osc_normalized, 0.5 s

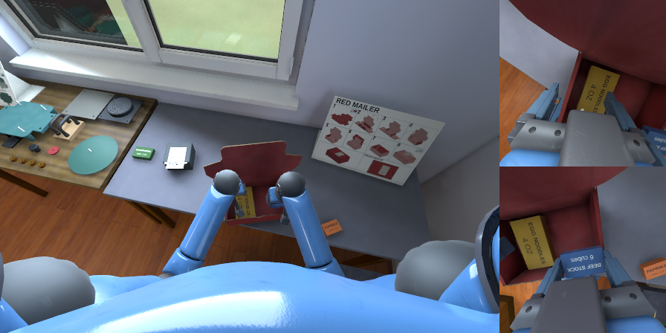R 389 -127 118, 19 1 -98, 8 -100 1, 73. L 421 58 110, 24 3 -97, 22 -97 2, 88. Base. Head -2 59. Camera 98 -4 867, 51 -2 -86, -4 -100 0

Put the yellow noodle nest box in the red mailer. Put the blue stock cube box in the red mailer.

[-0.024, 0.134, -0.475, -0.002, 0.005, 0.000, -0.52, 0.025, 0.732, 0.018, -0.048, 0.040, 0.553, -0.74, 0.000, 0.000, 0.000, 0.000, 0.000]
